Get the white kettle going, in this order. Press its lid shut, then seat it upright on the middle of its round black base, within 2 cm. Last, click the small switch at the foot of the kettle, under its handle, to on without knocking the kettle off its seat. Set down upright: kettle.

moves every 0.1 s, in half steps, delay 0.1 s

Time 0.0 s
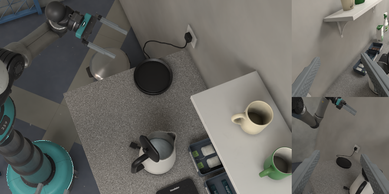C568 R435833307527508596594478476080e364865265 L486811421590524463458518411080e420859467

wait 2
L502504498498500502500
L505508495495500505500
L509512494493500508500e507506494
L512518489490502510500e512510487
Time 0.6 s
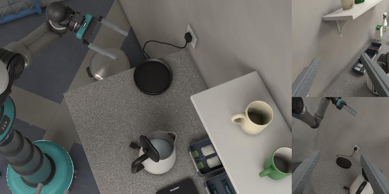C568 R435833307527508596594478475080e364865265 L487812421589526462458515411080e420859467

L517524484487502513500e512510487
L518528480485502516500e513510485
L519532475483502518500e515510482
L522536469482502522500e520510479
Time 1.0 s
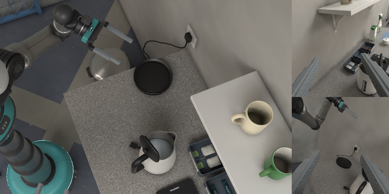C568 R435833307527508596594478475080e364865265 L490817417585531458456501410080e423861464

L522542462481502527500e523512474
L523544454479502527500e525512472
L521546446480502529500e526512470
L519550438483504532500e530508467
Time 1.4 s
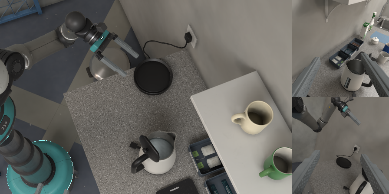C568 R435833307527508596594478475080e364865265 L496828406576542450457476413080e429864457

L516550431485504534500e533508462
L512552424485502534500e532506460
L508552416487502536500e534504458
L503552411489502535500e535500453
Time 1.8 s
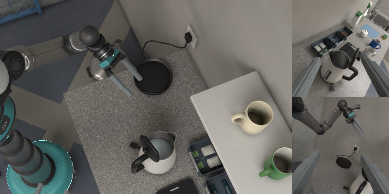C568 R435833307527508596594478475080e364865265 L499840389562554443464455418080e437865448

L498550408493502534500
L492550406499502535500
L485548405503500534500e538486447
L482546408507498531500e534482450
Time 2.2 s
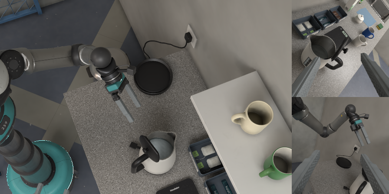C568 R435833307527508596594478475080e364865265 L498851368545568442477446419080e445863436

L477546413510498528500e532478448
L474546418513496524500e529476447
L473544424519494520500e529472447
L473542434522490516500e527468447
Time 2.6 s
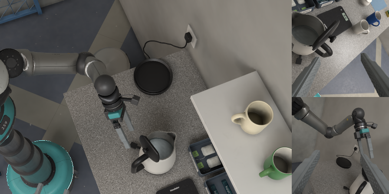C568 R435833307527508596594478475080e364865265 L493861349532581451490452413080e452858424

L475540444523488511500e524466450
L480538455526486507500e520466453
L484536465527486502500e518462453
L490530473526484496500e515460456
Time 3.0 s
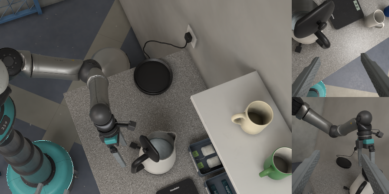C568 R435833307527508596594478475080e364865265 L489869340531590469501467406080e456852415

L497526484525482493500e511460459
L502522491524480489500e510458461
L508516498524480487500e507462466
L513510505521480485500e504464464
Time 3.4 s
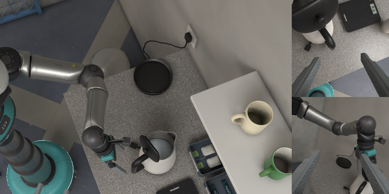C568 R435833307527508596594478475080e364865265 L489874337541591495515487402080e459841404

L516504509519482482500e503464469
L519498510518482480500e501468475
L521494514516482480500e499470478
L521492514512484481500e499470478
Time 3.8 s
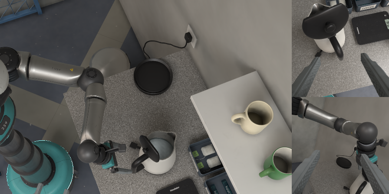C568 R435833307527508596594478475080e364865265 L493874339554583514528498404080e459833398

L521490514510486481500e499474486
L519488512508488482500e499476484
L517488511509490484500e498482490
L512490510508492488500e498486490
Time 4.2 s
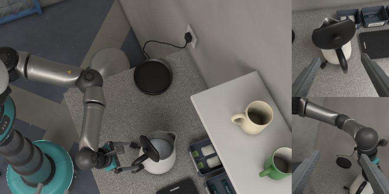C568 R435833307527508596594478475080e364865265 L497872342562575524536500407080e459829395

L510492508504494491500e501488494
L507496505503496493500e499492496
L502498502
hold
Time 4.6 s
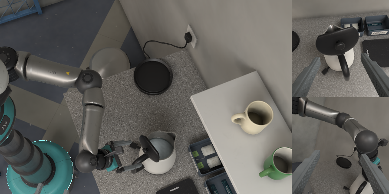C568 R435833307527508596594478475080e364865265 L499871343565570529540500408080e459827393

L500500500
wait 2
L521510512500496498470e499490506
L540520524501494496500e501478506
L547522529502492498500e501484506
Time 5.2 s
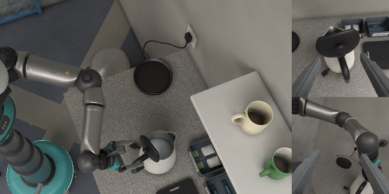C568 R435833307527508596594478475080e364865265 L502872345566569530542500409073e459826394

L547520529502492498500e501498506
L548520531e503506514
L550520532500498498500
L550524534500496498500
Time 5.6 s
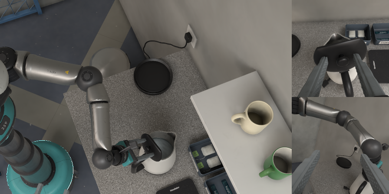C568 R435833307527508596594478475080e364865265 L513877351565568534546500411050e459824395

L547530535502494498500
L539536528502494498500
L532536524502496498500
L524534517500498498500
